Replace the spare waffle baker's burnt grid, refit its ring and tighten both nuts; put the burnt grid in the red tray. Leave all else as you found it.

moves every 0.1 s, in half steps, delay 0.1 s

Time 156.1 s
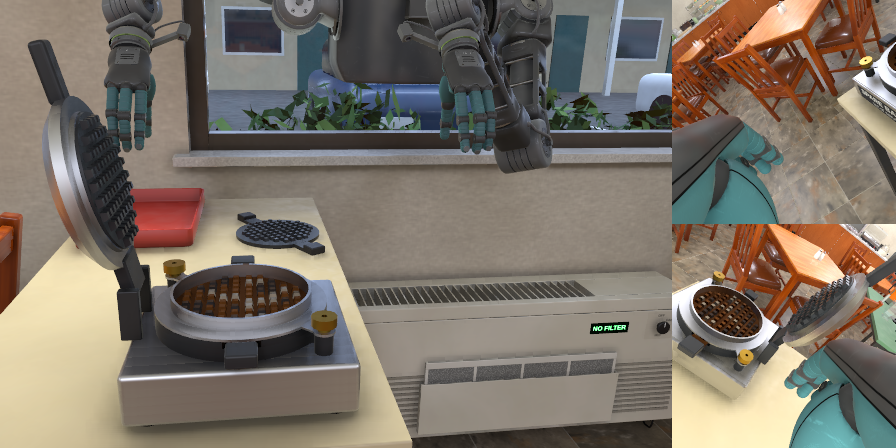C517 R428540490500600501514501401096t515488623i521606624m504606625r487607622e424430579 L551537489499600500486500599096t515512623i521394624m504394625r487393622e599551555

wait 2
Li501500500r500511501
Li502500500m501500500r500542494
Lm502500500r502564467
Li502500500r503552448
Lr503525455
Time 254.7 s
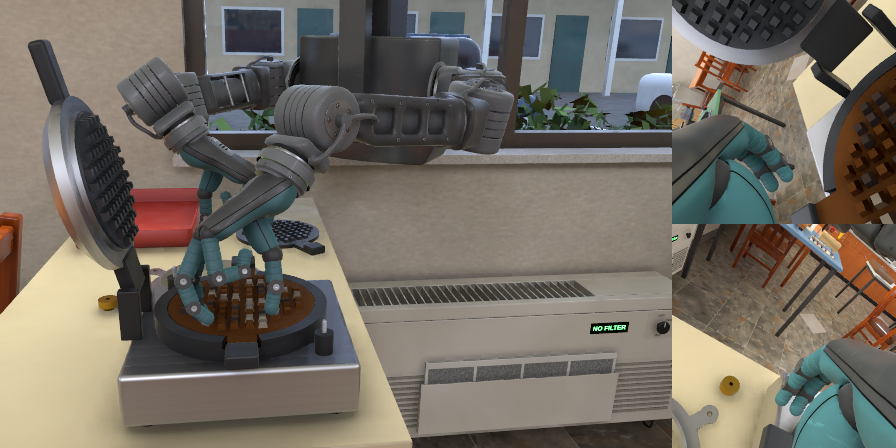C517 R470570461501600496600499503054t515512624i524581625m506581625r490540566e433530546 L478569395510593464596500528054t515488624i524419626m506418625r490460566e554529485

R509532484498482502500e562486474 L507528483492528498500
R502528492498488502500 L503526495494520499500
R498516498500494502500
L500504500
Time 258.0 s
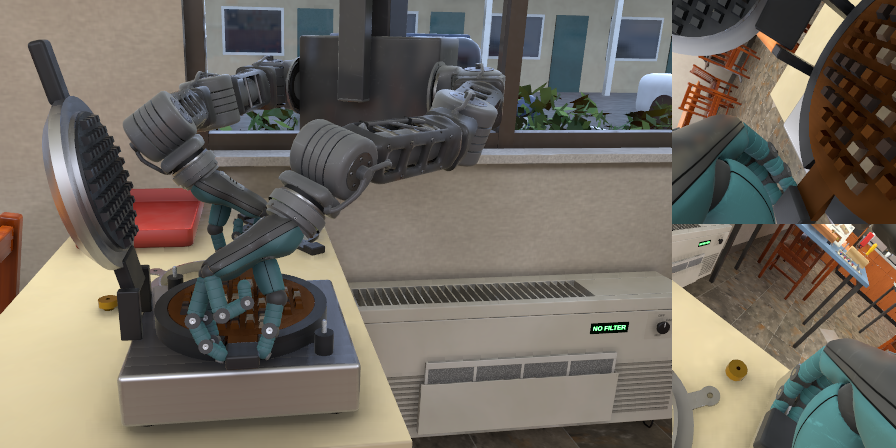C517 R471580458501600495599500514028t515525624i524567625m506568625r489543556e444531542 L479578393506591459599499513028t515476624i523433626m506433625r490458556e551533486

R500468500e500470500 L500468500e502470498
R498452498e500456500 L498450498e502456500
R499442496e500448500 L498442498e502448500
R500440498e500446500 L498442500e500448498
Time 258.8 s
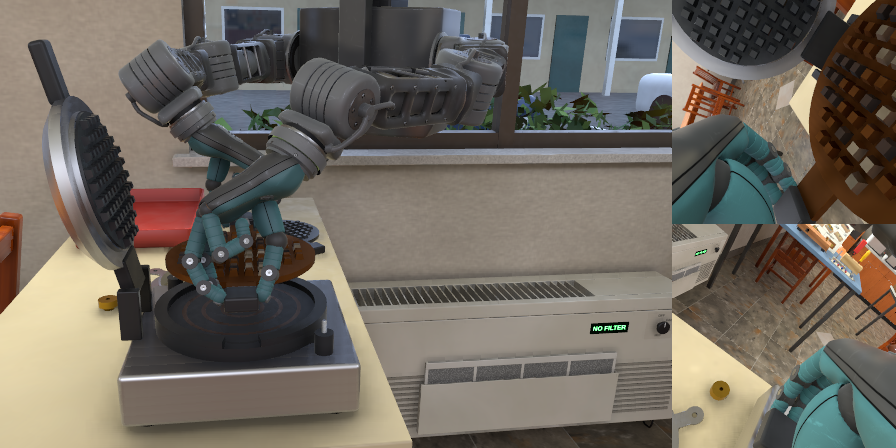C517 R471562459501600495599500514028t515524624i524567625m506568625r489543556e444516542 L479561393506591459599499513028t515476624i523433626m506433625r490457556e551517486

R498460498e500460500 L498458498e500460500
R498470500e500472500 L498470500e500472500
R500472500e500474500 L500472500e502474500
R500476500e500472500 L500476500e502474500
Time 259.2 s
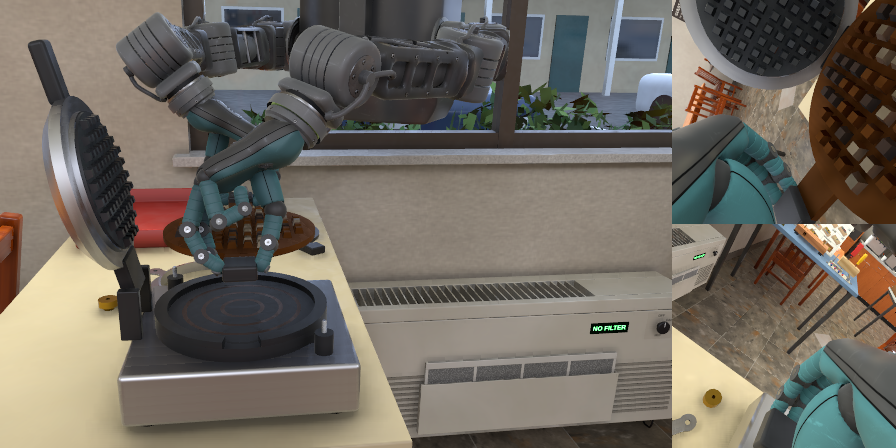C517 R471555459501600495599500514028t515524624i524567625m506568625r489543556e444507542 L479553393506591459599500513028t515476624i523433626m506433625r490457556e551509486

Re502482500 Le500482498
hold
hold
hold
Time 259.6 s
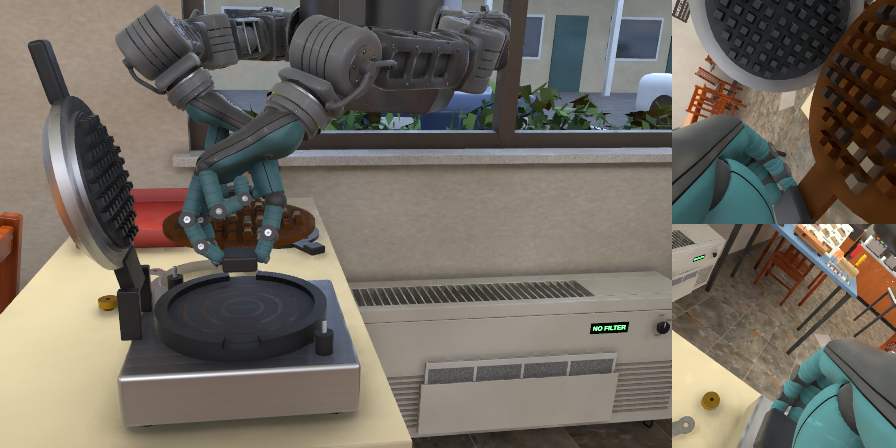C517 R471553459501600495599500514028t515524624i524567625m506568625r489543556e444504542 L479552393506591459599499513028t515476624i523433626m506433625r490457556e551506486

hold
R485500511500492500500 L504498513498492500500
R470508527500482500500 L510506531500482500500
R456514538500472500500 L517514548500474500500
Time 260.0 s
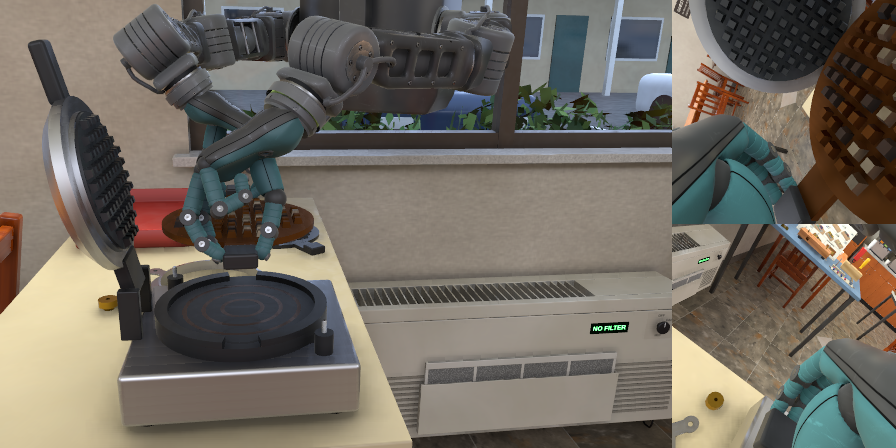C517 R468554461501600495598500520028t515524624i524567625m506568625r489543556e440505543 L480552396509591459598499519028t515476624i523433626m506433625r490457556e560507484

R447516542500466500500t504534487 L518516561500468502500
R440518545500464500500 L519518569500464502500
R442520545500464500500e464506517 L518520573500462500500e560492496
R445518542502464500500e473500515 L515518577500462500500e540492502
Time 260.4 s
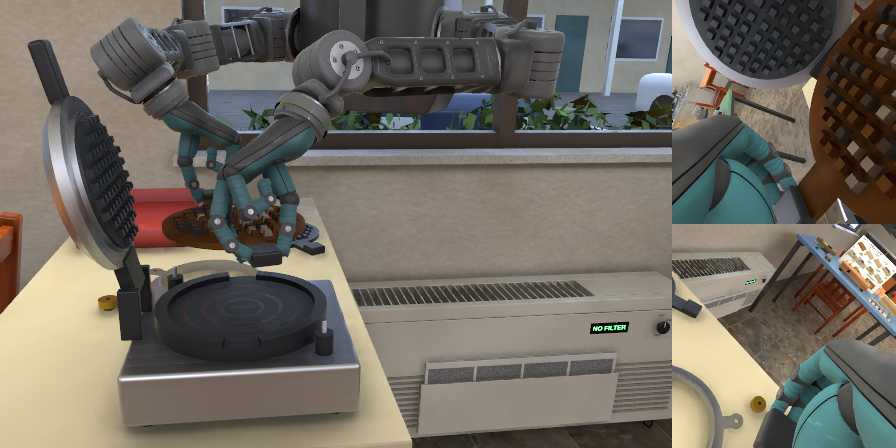C517 R457558471503600495590500544028t515525624i524567625m506568625r489543556e432508546 L484557411518591462590500543028t515476624i523433626m506433625r490457556e576507483

R443518538502464500500 L515516577500462500500e529496500
R446518534500462500500 L515518578500462500500
R448520534500462502500 L514518580500464500500
R449518532500464502500 L512518584502464500500
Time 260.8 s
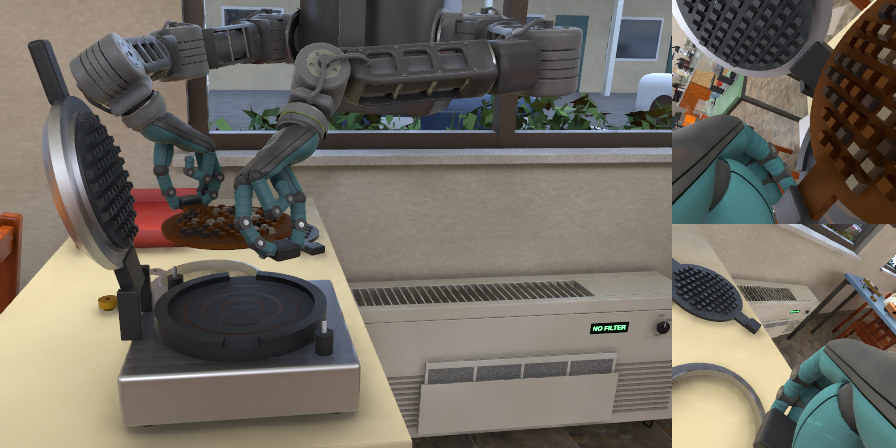C517 R447562477504600496577500564028t516525624i524567625m506568625r489543556e429509548 L487560426526591467578500563028t515476624i523433626m506433625r490457556e580507483

R451518529502464502500 L510518584502462500500
R454518527502464500500 L507518587500462500500
R456518528502464500500 L507518589500462498500e473510501
R456520526500464500500 L504520593500462498500e465510501
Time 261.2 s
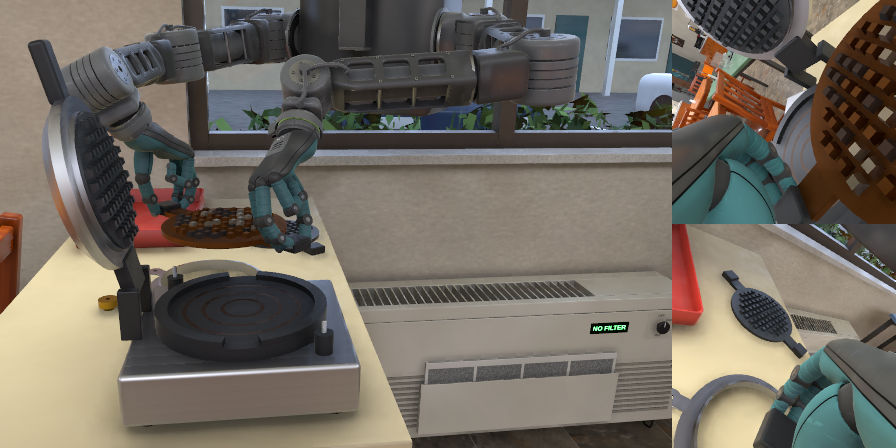C517 R436567485505600498555499584028t516525624i524567625m506568625r489543556e426510550 L490565448534591477556500583028t515476624i523433626m506433625r490457556e579511483

R459518522500462502500 L500518592500462498500
R464518519500464502500e489494506 L499520587500464498500
R470514518500468502500e484490507 L498518581500466498500
R475512513500474500500e488494508 L497514567500472498500
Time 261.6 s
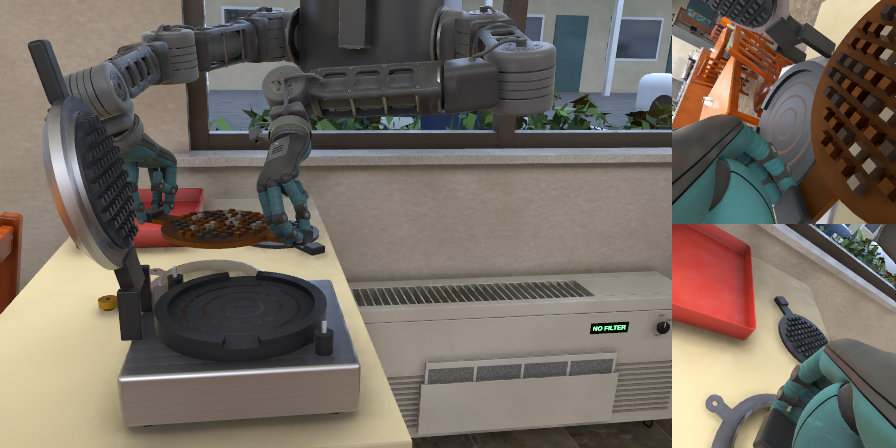C517 R428571489505600498532500595028t516525624i524567625m506567625r489543556e423510551 L490570467539591486533501594028t515476624i523433626m506433625r490457556e570515484

R482508511500482500500e488498508 L498510551502480498500
R489502504500490500500e495496507 L498504528500488498500
L500502510500494498500
R498498498500498502500
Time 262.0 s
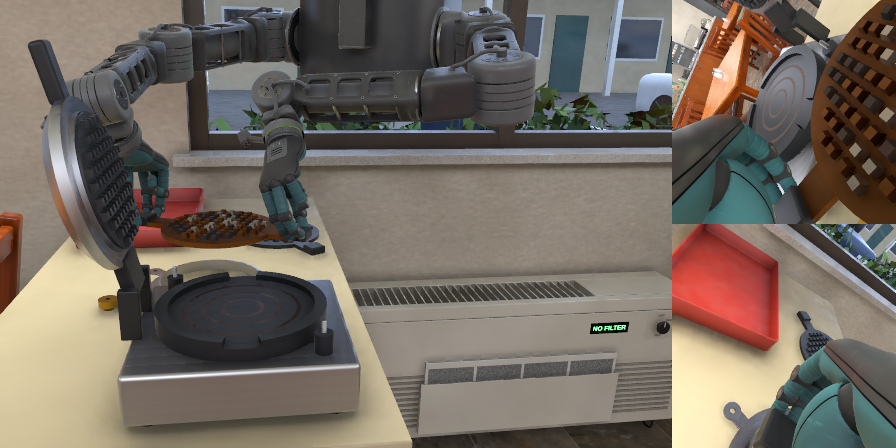C517 R426573491506600499523500597028t516525624i524567625m506567625r489543556e422510552 L489571474540591489524501597028t515476624i523433626m506433625r490457556e566517485

hold
hold
R498496500
B499502495
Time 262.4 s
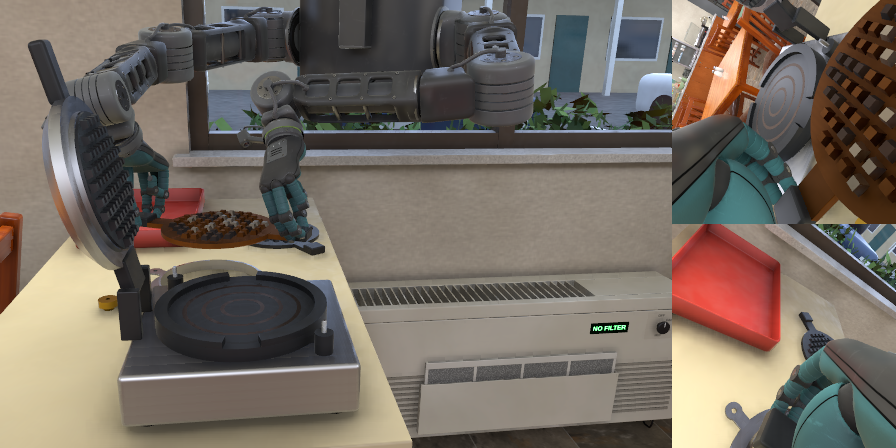C517 R426573491505600499522500598028t516524624i524567625m506567625r489543556e422509552 L489571475540591490524500597028t515476624i523433626m506433625r490457556e566517485

B496505484
B492510469
Lm499516494 B489516455
B485520443
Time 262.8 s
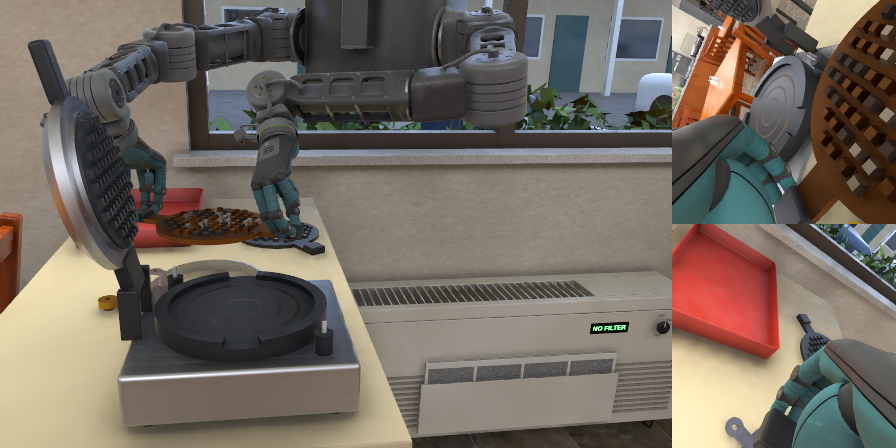C517 R422573500505600499530500595028t516524624i524567625m506567625r489543556e423509561 L484571479539591487532500595028t515476624i523433626m506433625r490457556e561517483

B482521434
B479522428
B478523425
B477522426
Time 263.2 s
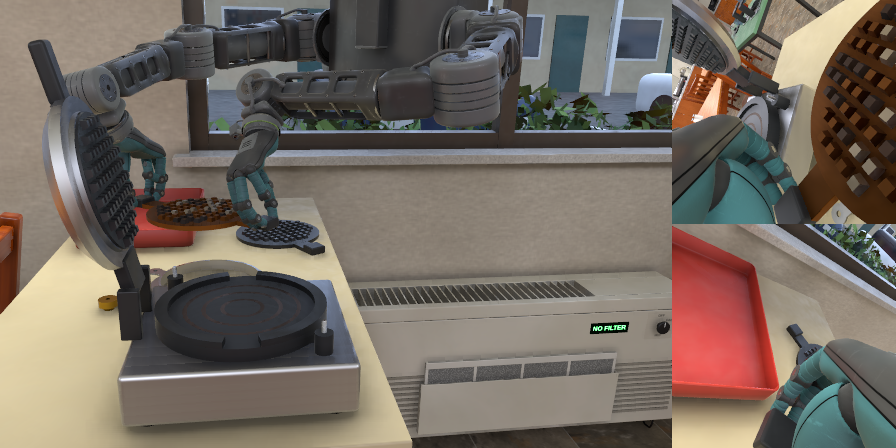C517 R416573526505600497549500587028t516524624i524567625m506567625r489543556e430509586 L472571493535591479551500586028t515476624i523433626m506433625r490457556e548517481

B477518431
B478514438
B482511448
B486509461
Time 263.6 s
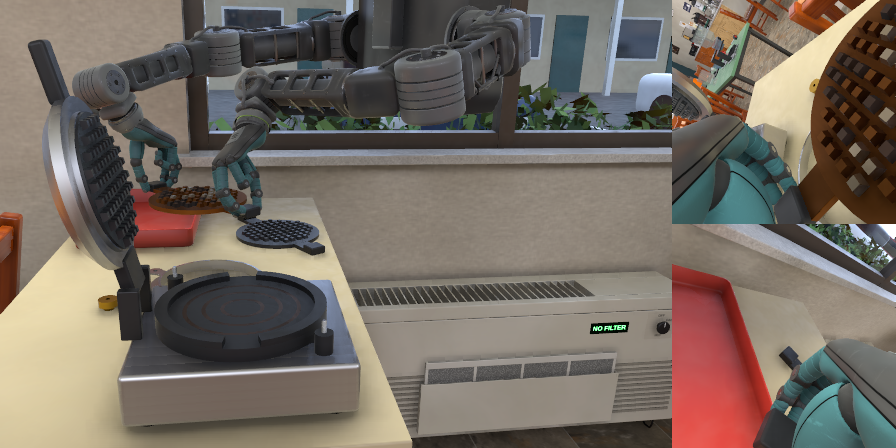C517 R415573551504600497563500578028t516524624i524567625m506567625r489543556e437509605 L465571508531591473564500576028t515476624i523433626m506433625r490457556e539517483

B491505475
hold
hold
hold
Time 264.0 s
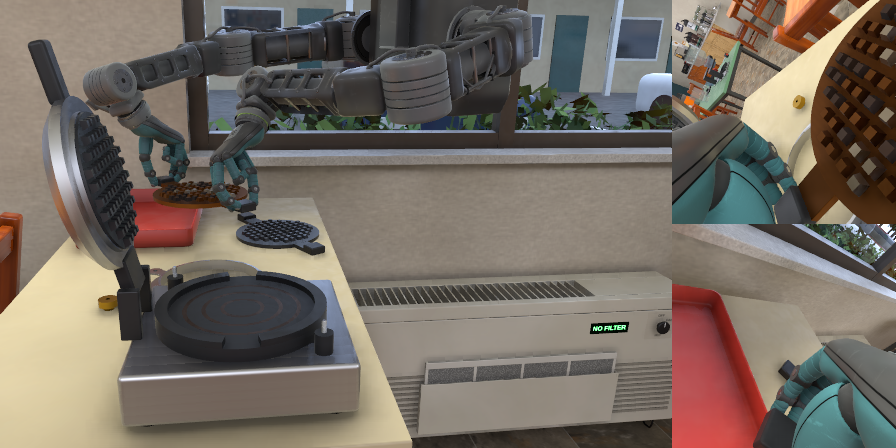C517 R416573560504600496568500574028t516524624i524567625m506567625r489543556e443509615 L463571514530591471569500572028t515476624i523433626m506433625r490457556e533517485

hold
hold
hold
hold
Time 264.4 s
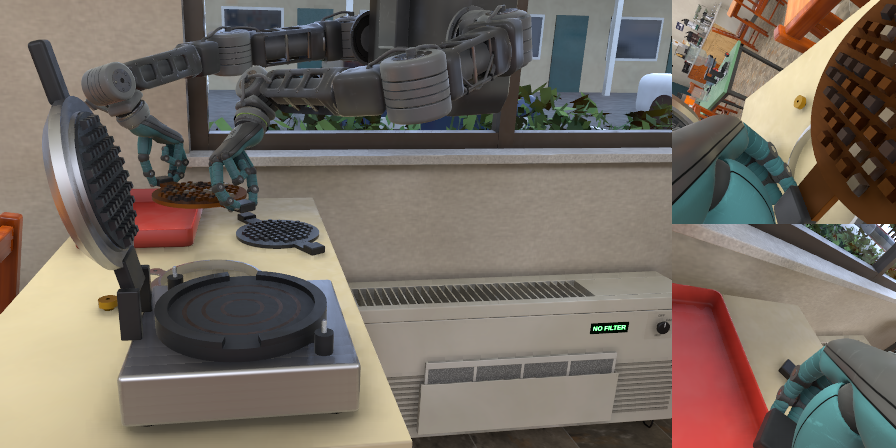C517 R415573559504600497568500574028t516524624i524567625m506567625r489543556e442509614 L462571514530591471569500572028t515476624i523433626m506433625r490457556e534517485

hold
hold
L498498500500500500500
Rt502534487e499488496
Re499476494
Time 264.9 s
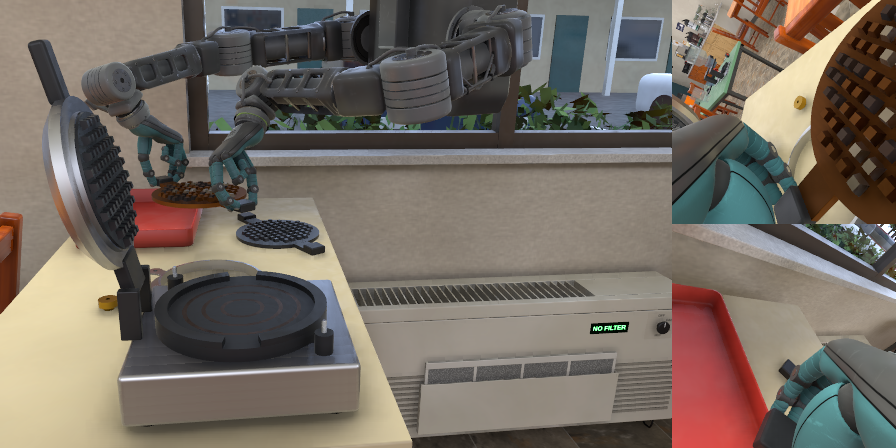C517 R415573559504600497568500574028t516524624i524567625m506567625r489543556e442509614 L462571514529591471569501572028t515476624i523433626m506433625r490457556e534517485

R500496498e500472492
Re501470494
Re502470490
Re504470489
